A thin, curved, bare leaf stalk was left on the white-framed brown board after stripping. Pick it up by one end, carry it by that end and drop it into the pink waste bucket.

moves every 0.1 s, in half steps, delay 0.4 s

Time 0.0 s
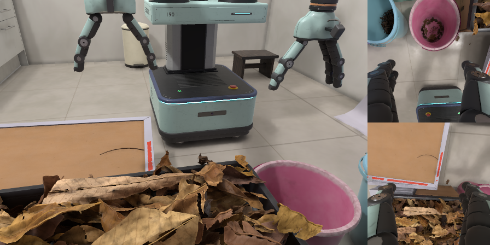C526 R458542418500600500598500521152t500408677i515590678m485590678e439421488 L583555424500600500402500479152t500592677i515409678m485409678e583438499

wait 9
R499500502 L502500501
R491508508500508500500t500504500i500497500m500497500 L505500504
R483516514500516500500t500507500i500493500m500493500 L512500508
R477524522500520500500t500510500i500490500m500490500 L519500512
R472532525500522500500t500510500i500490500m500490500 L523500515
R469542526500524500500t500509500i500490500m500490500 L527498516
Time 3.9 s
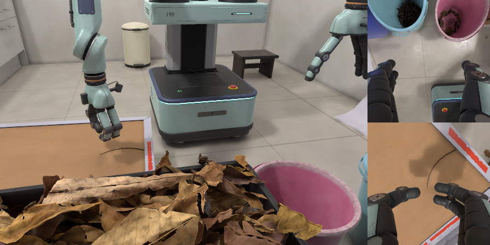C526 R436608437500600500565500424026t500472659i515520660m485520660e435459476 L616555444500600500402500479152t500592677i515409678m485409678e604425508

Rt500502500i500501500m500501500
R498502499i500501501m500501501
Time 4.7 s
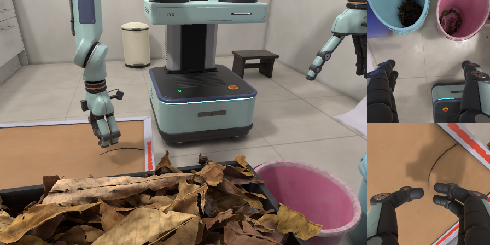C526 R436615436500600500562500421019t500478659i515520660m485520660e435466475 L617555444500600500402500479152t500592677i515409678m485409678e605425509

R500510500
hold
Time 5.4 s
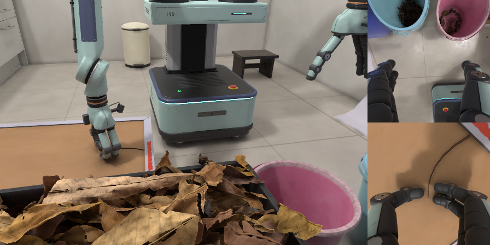C526 R436623436500600500562500421018t500479658i515520660m485520660e436474475 L617555444500600500402500479152t500592677i515409678m485409678e605425509

Rt500503500i500495500m500495500
hold
Rt500503501i500496501m500496501
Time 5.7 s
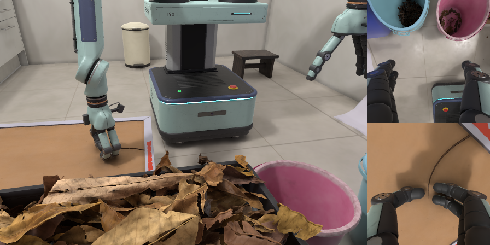C526 R436623436500600500562500421012t500482658i515517660m485517660e436474475 L617555444500600500402500479152t500592677i515409678m485409678e605425509

Rt500503501i500496501m500496501
Rt500503501i500496501m500496501
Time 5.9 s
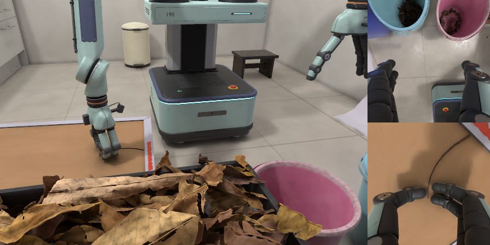C526 R435623436500600500562500421008t500484658i515514660m485514660e436474475 L617555444500600500402500479152t500592677i515409678m485409678e605425509

Rt500504500i500496500m500496500
Rt500500499i500499499m500500499
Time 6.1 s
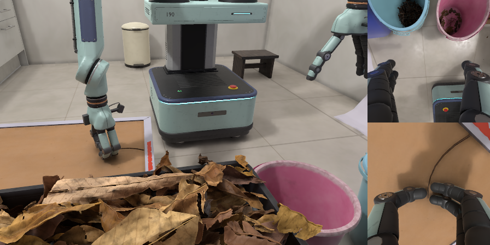C526 R435623436500600500562500421004t500485658i515512659m485512659e436474475 L617555444500600500402500479152t500592677i515409678m485409678e605425509

Rt500502498i500498498m500498498
R499500502
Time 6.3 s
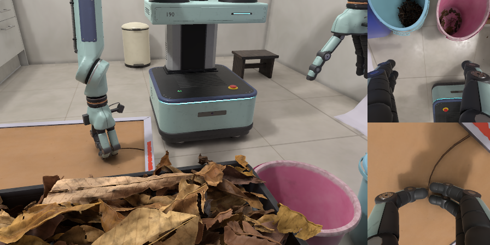C526 R435623436500600500562500421000t500487658i515509660m485509660e436474475 L617555444500600500402500479152t500592677i515409678m485409678e605425509

R499490502t500503499
R500478500
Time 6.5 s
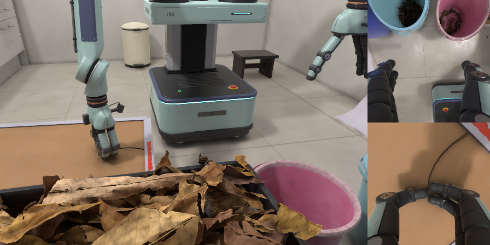C526 R435623436500600500562500421000t500487659i515509661m485509661e436474475 L617555444500600500402500479152t500592677i515409678m485409678e605425509

R500464500
R502454501
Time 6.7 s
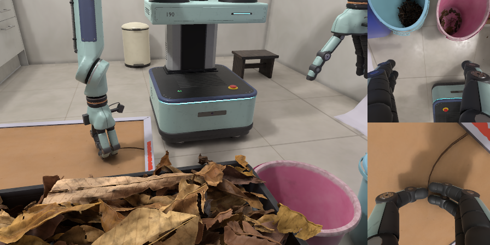C526 R435623436500600500562500421000t500487658i515509660m485509660e436474475 L617555444500600500402500479152t500592677i515409678m485409678e605425509

R500446500
R500454500
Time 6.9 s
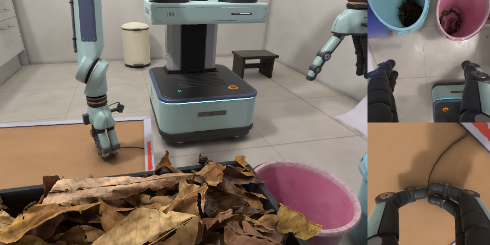C526 R435622437500600500562500421000t500487659i515509660m485509660e435472475 L617555444500600500402500479152t500592677i515409678m485409678e605425509

hold
R500496500
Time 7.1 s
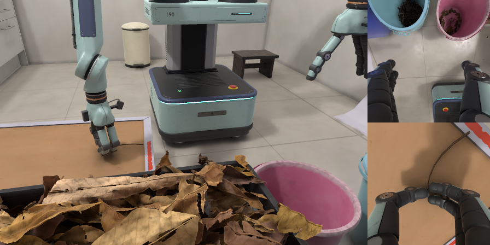C526 R435618437500600500562500421000t500487659i515509660m485509660e435467475 L617555444500600500402500479152t500592677i515409678m485409678e605425509

R500500500
hold
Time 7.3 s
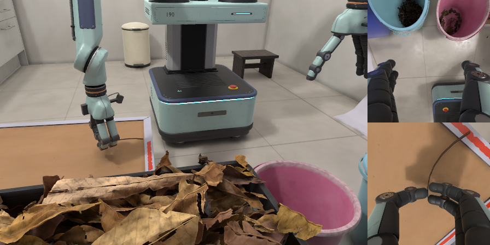C526 R435612436500600500562500421000t500487659i515509660m485509660e435462476 L617555444500600500402500479152t500592677i515409678m485409678e605425509

R512494501501506498500
R530486505499514496500
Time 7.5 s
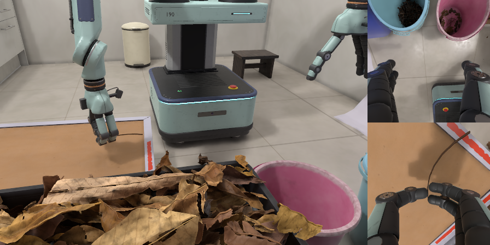C526 R435611437500600500562500421000t500487659i515509660m485509660e435461476 L617555444500600500402500479152t500592677i515409678m485409678e605425509

R552476507498520493500
R571470508498524491500
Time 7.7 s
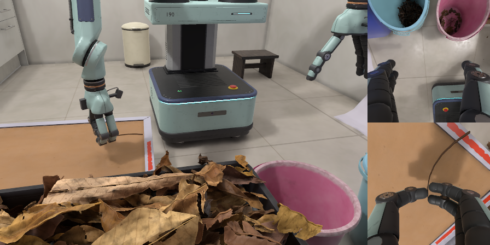C526 R435610436500600500562500421000t500487659i515509660m485509660e435461476 L617555444500600500402500479152t500592677i515409678m485409678e605425509

R588470507499528489500
R599470504499530489500
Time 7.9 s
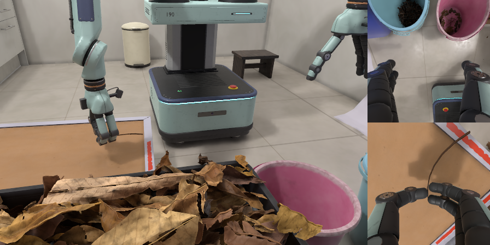C526 R437610437501600500559499419000t500487659i515509660m485509660e436460476 L617555444500600500402500479152t500592677i515409678m485409678e605425509

R603474503499530489500
R604478499497530489500
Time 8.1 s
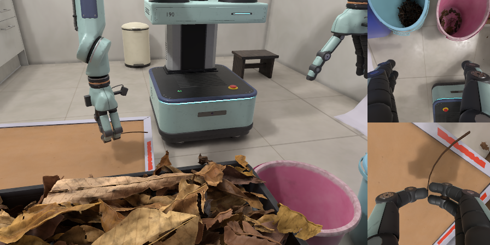C526 R443607438504600499553497415000t500487659i515509660m485509660e439456475 L617555444500600500402500479152t500592677i515409678m485409678e605425509

R606482496497530489500
R608484494497530489500
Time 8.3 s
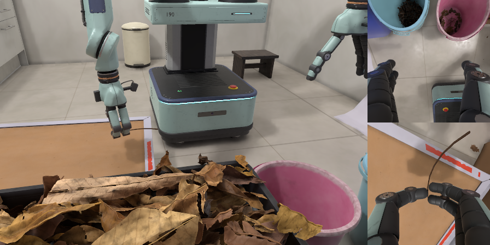C526 R453604438507600498543495410000t500487659i515509660m485509660e444452475 L617555444500600500402500479152t500592677i515409678m485409678e605425509

R609486492497530489500
R607490490497530489500
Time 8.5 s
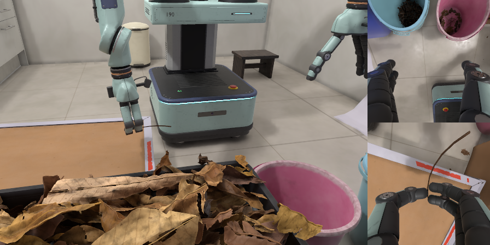C526 R465601438511599496532493406000t500487659i515509660m485509660e449449474 L617555444500600500402500479152t500592677i515409678m485409678e605425509

R608492488499530489500
R606494485499530489500
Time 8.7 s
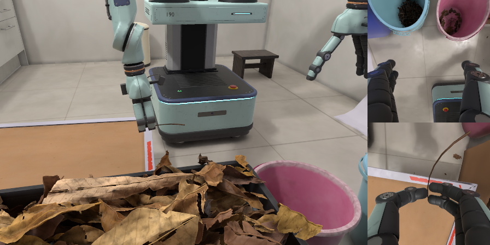C526 R476599438514599493521490403000t500487659i515509660m485509660e456448473 L617555444500600500402500479152t500592677i515409678m485409678e605425509

R608496482497530489500t500504498m500498500
R606500479497530489500
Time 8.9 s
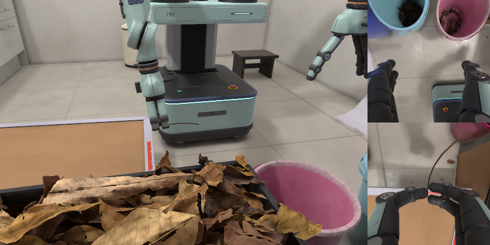C526 R488598437517598491509489401000t500487659i515509660m485509660e463447473 L617555444500600500402500479152t500592677i515409678m485409678e605425509

R606502479496528491500
R605504475496530491500
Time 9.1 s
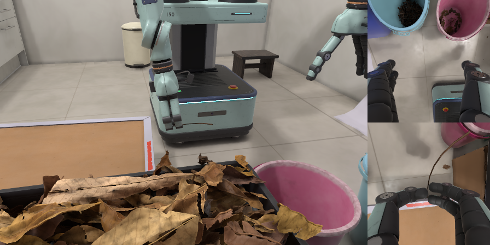C526 R500597436520597488498489401000t500487659i515509660m485509660e470447472 L617555444500600500402500479152t500592677i515409678m485409678e605425509

R604506472495530488500
R603510470495530488500
